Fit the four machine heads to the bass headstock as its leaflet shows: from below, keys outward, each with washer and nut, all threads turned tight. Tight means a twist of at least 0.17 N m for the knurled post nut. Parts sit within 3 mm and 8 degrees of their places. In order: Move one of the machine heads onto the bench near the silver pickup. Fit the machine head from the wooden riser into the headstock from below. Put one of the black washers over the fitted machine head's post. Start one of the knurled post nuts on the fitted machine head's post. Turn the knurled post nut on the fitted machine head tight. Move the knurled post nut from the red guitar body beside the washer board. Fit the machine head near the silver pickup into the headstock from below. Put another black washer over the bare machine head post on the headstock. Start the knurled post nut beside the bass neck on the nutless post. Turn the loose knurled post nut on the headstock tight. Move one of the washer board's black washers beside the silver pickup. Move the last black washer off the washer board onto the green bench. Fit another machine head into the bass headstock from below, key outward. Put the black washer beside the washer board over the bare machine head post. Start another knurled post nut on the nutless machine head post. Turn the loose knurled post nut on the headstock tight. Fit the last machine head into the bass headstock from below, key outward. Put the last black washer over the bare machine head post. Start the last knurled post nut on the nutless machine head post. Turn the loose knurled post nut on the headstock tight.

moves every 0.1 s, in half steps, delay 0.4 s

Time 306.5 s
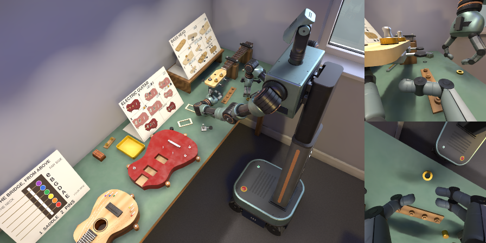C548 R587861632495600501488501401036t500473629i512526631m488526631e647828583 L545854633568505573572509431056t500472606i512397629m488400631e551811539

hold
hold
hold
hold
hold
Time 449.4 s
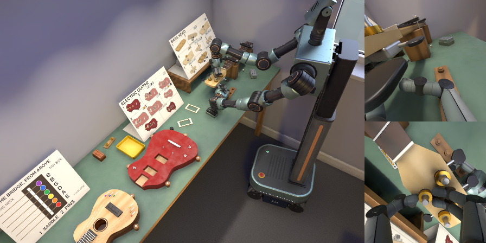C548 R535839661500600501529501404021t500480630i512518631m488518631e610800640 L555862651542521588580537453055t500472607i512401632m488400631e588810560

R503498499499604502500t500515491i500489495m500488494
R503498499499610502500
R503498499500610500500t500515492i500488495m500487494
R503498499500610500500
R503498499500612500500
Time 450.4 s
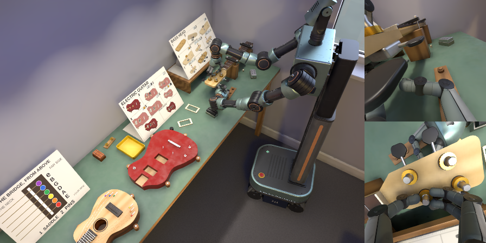C548 R535840661500600500411500454016t500483629i512515630m488516630e610800640 L555861651542521588580536453055t500472607i512400632m488400631e588810560

Rt500509495i500493496m500492496
R502498501t500503499i500497499m500497499
R502498501500492500500t500499500i500501500m500501500
R502498501500456500500t500498500i500502500m500502500
R502498501500418500500t500497500i500504500m500504500
R503498499500396500500t500497500i500504500m500504500
R503498499500392500500
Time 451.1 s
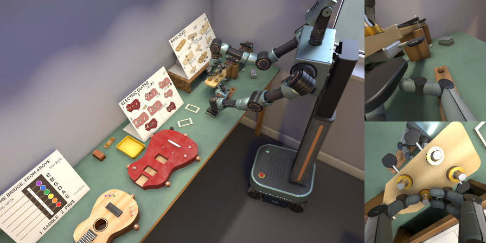C548 R535840661500600500404500472017t500482629i512515630m488516630e610800640 L555861651542521588580536453055t500472607i512400632m488400631e588810560

R503496497500394500500i500502500
R503496497502392501500
R503496499502392501500
R504496499500400500500
R504496499500438500500
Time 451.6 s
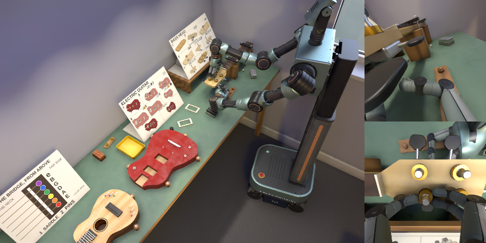C548 R535840661500600500452500412025t500478629i512520630m488520631e610800640 L555862651542521588580537453055t500472607i512400632m488400631e588811560

R503498499500476500500
R503498499500496500500
hold
hold
R503498497500496500500t500505500i500496500m500496500
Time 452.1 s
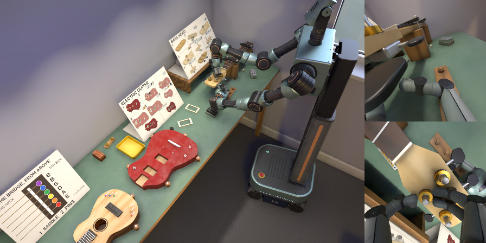C548 R535839661500600500527500404026t500478629i512521630m488521631e610800640 L555862651542521588580537453055t500472607i512400632m488400631e588810560

R503498497500494500500t500506500i500495500m500495500
Rm500495500
R503498499500506500500t500499500i500495500m500495500
R503500497500542500500t500501498i500498499m500498499
R503498497500584500500t500508495i500494497m500494496
R503498499499604502500t500514492i500491495m500489494
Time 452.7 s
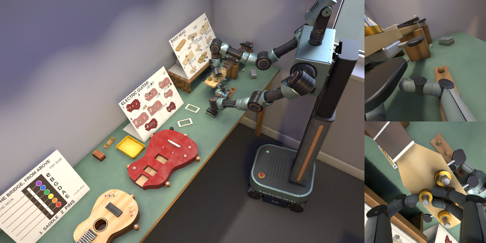C548 R535840661500600500530500405020t500481630i512518630m488518631e610800640 L555862651542521588580537453055t500472607i512400632m488400631e588810560

R502498501499610502500i500492496
R503496499500610500500t500513493i500491495m500488494
R503496499500612500500m500488493
R503498499502610501500t500512493
R502498501502604501500i500492495m500489493
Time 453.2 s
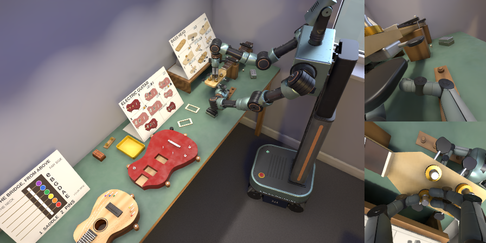C548 R535840661500600500481500402016t500482628i512514630m488516631e610800640 L555862651542521588580537453055t500472607i512400632m488400631e588810560

R502496501500564500500t500511494m500489494
Ri500492496
Ri500493496
hold
Rt500508496i500495497m500492496
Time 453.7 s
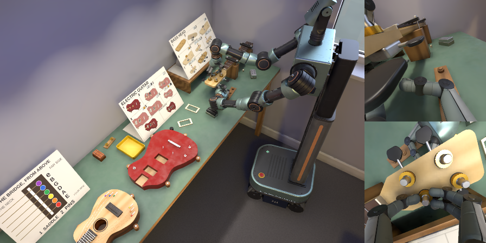C548 R535840661500600501407500462016t500482629i512514630m488516631e610800640 L555861651542521588580537453055t500472607i512400632m488400631e588810560

Rt500503499i500498499m500497499
R502496501500492500500t500499500i500501500m500501500
R502496501500456500500t500498500i500502500m500502500
R502496501500416500500t500496500i500504500m500504500
R503498499500396500500i500504500m500504500
R503498497500392500500t500497500
R505498497500394500500t500499500i500502500
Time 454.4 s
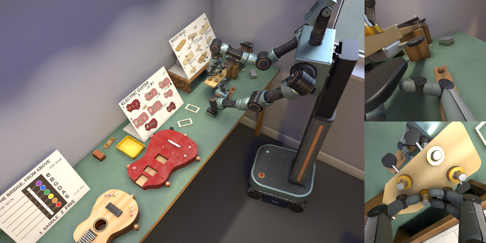C548 R535840661500600500404500471017t500482629i512515630m488516631e610800640 L555861651542521588580537453055t500472607i512400632m488400631e588810560

R504496499500392500500i500502500
R503496499500392500500
R503496499500400500500
R503496497500438500500
R503498499500476500500
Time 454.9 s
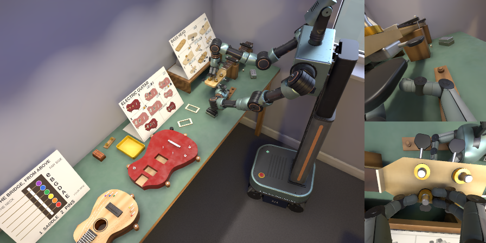C548 R535840661500600500461500408026t500478629i512519630m488521631e610800640 L555862651542521588580537453055t500472607i512400632m488400631e588810560

R503498499
hold
hold
hold
R503496497500496500500t500506500i500495500m500494499
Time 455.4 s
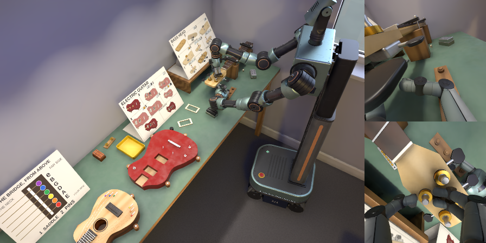C548 R535840661500600500527500404026t500478629i512521630m488521631e610800640 L555862651542521588580537453055t500472607i512400632m488400631e588810560

R503498497500492500500
Rm500495500
R503500499500504500500t500498500i500495500m500496500
R503500499500544500500t500501499i500498499m500498499
R504498499502586501500t500507496i500495497m500493496
R504498499501604503500t500511494i500494496m500492495
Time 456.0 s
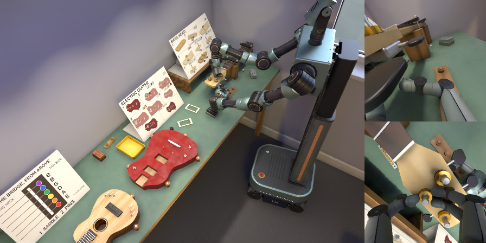C548 R535840661500600500530500405018t500482629i512517630m488516630e610800640 L555862651542521588580537453055t500472607i512400632m488400631e588810560

R503498499499608502500i500493496m500491495
R503496499500610500500
R503496499500612500500t500510495i500492496m500490495
R500496500499610502500t500511494m500488494
R497498501501602503500m500487493
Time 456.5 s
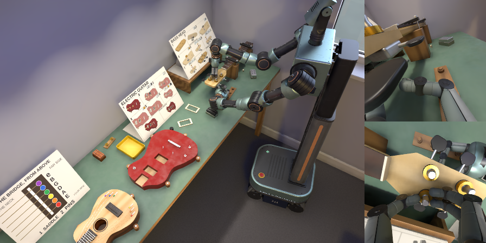C548 R535840661500600500471500404016t500482628i512515630m488516631e611800640 L555862651542521588580537453055t500472607i512400632m488400631e588810560

R499496504502568501500t500513493i500493496m500485492
R498496506500528500500t500513494i500495498m500485493
Rt500512494i500497498
Rt500511495i500497499
Rt500508496i500498499m500489495
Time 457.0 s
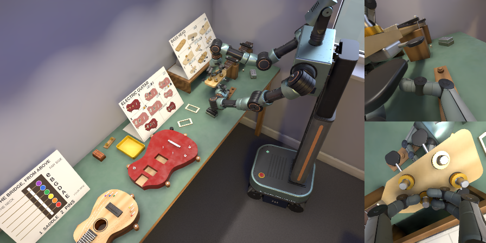C548 R536840660500600500406500467014t500483628i512510629m488517631e611800640 L555861651542521588580536453055t500472607i512400632m488400631e588810560

R500496506t500503499i500499500m500496499
R500496506501492503500t500499500i500501500m500501500
R500496506501452503500t500498500i500503500m500502500
R500496506500410500500t500497500i500504500m500504500
R500496506500388500500t500496500i500505500m500505500
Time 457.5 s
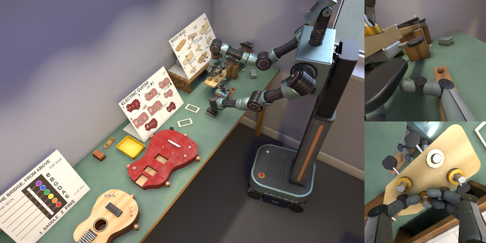C548 R536840660501600500404500473014t500483629i512510629m488517631e610800640 L555861651542521588580536453055t500472607i512400632m488400631e588810560

R501496504500382500500t500496500i500509500m500502499
R504498501500380500500i500509500
R504496499500390500500t500500501i500506501
R503496497500430500500t500501500i500502501
Rt500501500
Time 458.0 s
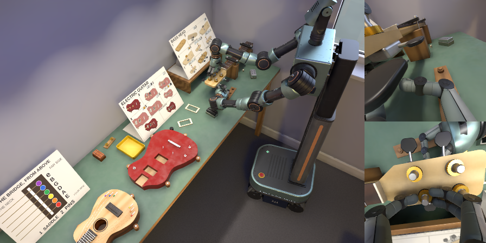C548 R535840661500600500439500421023t500479629i512515630m488521631e610800640 L555861651542521588580536453055t500472607i512400632m488400631e588810560

Ri500499500
hold
Rt500504500i500496500m500496500
R503498499500496500500t500505500i500495500m500495500
R503498499500492500500i500495500
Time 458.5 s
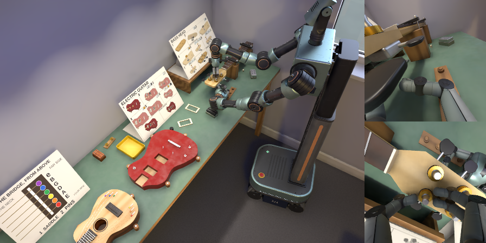C548 R535839661500600500498500400027t500478629i512522631m488521630e610800640 L555862651542521588580537453055t500472607i512400632m488400631e588810560

Rt500500501i500495500m500495500
R504500499502506501500t500497500i500495500m500495500
R503500499502544501500i500499500m500495500
R503500499500582500500t500503498i500498499m500498499
R502498501499602502500t500511495i500494497m500494496
R504498501499606502500t500516492i500490495m500490494
